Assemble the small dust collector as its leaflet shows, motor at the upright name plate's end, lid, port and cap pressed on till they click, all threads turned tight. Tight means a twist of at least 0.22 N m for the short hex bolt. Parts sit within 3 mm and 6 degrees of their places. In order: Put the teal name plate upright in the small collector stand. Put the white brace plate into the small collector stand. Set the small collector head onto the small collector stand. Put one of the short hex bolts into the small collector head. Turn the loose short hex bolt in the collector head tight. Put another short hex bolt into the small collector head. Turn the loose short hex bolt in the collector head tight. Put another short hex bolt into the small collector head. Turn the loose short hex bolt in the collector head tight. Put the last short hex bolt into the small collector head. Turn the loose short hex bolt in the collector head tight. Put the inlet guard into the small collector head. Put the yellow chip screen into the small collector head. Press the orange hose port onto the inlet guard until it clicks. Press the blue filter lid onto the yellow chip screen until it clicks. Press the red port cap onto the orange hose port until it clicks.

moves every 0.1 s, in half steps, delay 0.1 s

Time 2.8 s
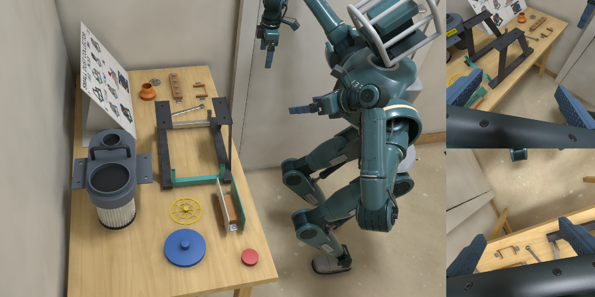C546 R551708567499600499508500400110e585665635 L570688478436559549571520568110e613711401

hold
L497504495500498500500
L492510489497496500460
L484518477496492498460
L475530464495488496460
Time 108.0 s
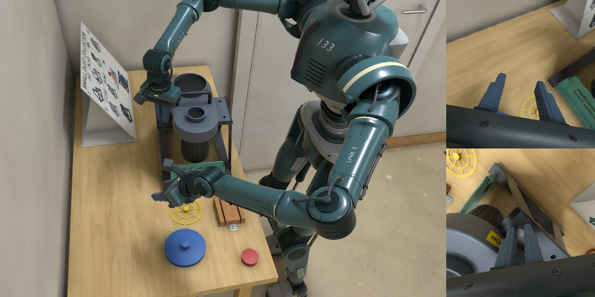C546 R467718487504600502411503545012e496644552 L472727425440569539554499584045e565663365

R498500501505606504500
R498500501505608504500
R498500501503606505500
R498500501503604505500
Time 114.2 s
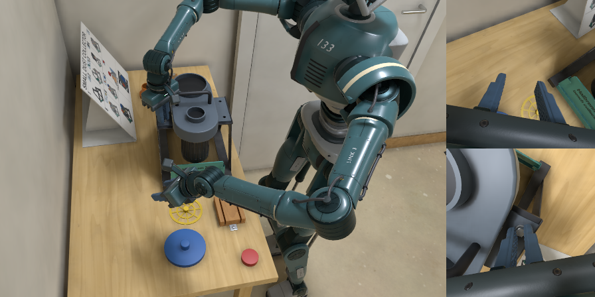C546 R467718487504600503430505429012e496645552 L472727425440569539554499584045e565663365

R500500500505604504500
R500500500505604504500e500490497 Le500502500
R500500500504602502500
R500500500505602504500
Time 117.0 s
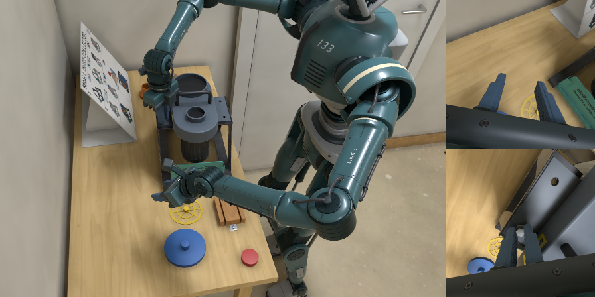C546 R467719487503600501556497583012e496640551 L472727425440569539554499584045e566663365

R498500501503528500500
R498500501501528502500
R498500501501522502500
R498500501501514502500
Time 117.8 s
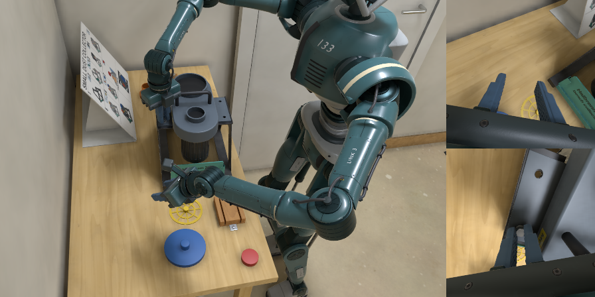C546 R467719487502600502575497566012e496639551 L472727425440569539554499584045e566663365

hold
hold
R500500500500506500500
R500500500500510500500
hold
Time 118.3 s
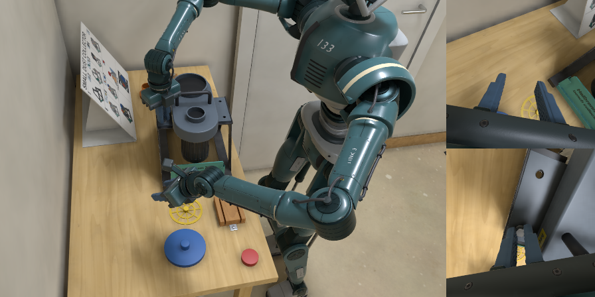C546 R467719487502600501575498566012e496639551 L472727425440569539554499584045e566663365

R500500500502506499500
hold
hold
R500500500500500500510
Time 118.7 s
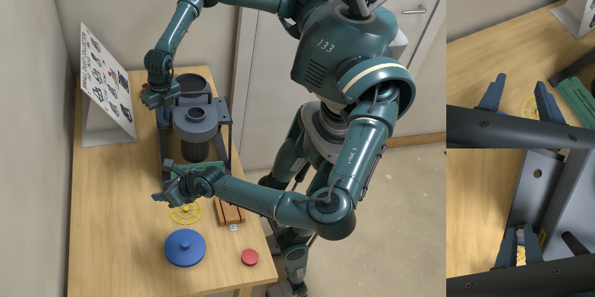C546 R467719487503600502577497564012e496639551 L472727425440569539554499584045e566663365

R500500500500498500507
hold
hold
hold
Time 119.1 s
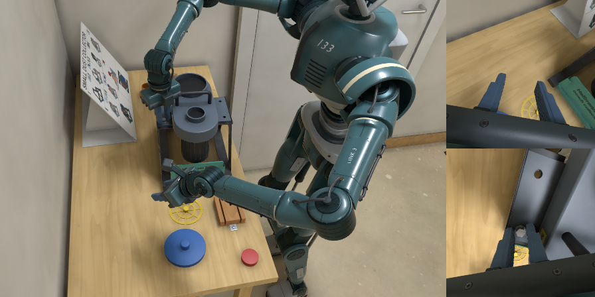C546 R467719487503600502576497564019e496639551 L472727425440569539554499584045e566663365

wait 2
R500494500
R500488500
R498478501
R496472505500500500513
R489472520
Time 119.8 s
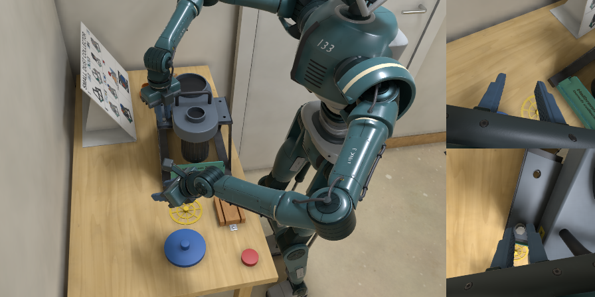C546 R467716487503600502576497565019e496638551 L472727425440569539554499584045e566663365

R482476534
R473486553
R468496569
R464506581
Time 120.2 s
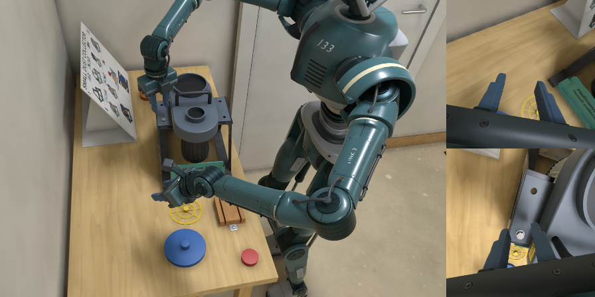C546 R463711494502600502576497565032e497636557 L472727425440569539554499584045e566663365

R466512587
R471518591
R476520592
R484524589
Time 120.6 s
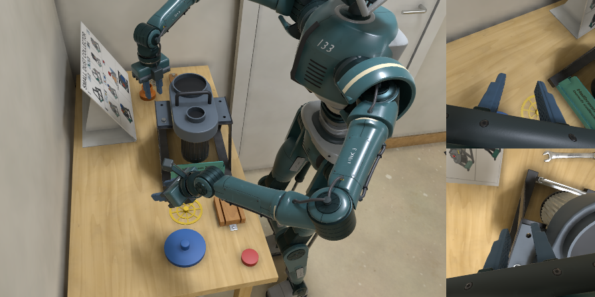C546 R455713513502600502576497564032e500638569 L472727425440569539554499584045e566663365

R490528590
R496532588500496500500e522510548
R500536588500492500500e526506548
R505540584498486501500
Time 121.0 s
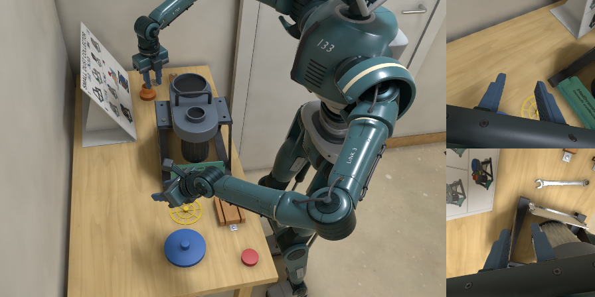C546 R453719533503600502576497565032e505640580 L472727425440569539554499584045e565663365

R509540586498480501500
R512540584500476500500
R515546585501474502500
R517548583500472503500
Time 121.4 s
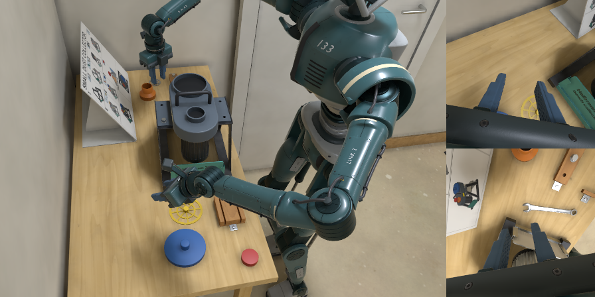C546 R455728552502600501566498575032e511644591 L472727425440569539554499584045e566664365

R518550582498472501500
R520550581498472501500
R523550582498474501500
R524550583498476501500
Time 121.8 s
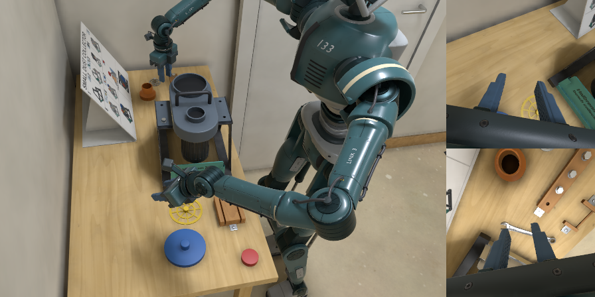C546 R459739570501600501548499588032e518648599 L472727425440569539554499584045e566664365

R523550579498478501500
R522546570500482500500
R517538559501488502500
R513528542501492502500
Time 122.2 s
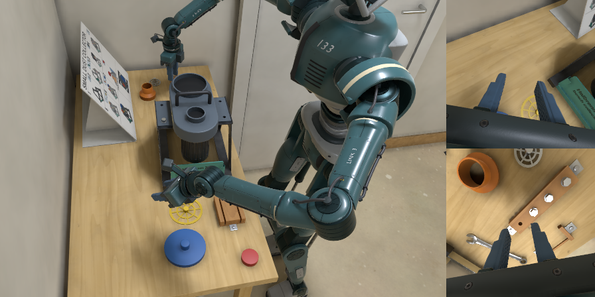C546 R464750587500600500533500594032e524652604 L472727425440569539554499584045e566664365

R508518526500494500500
R504508512
hold
hold
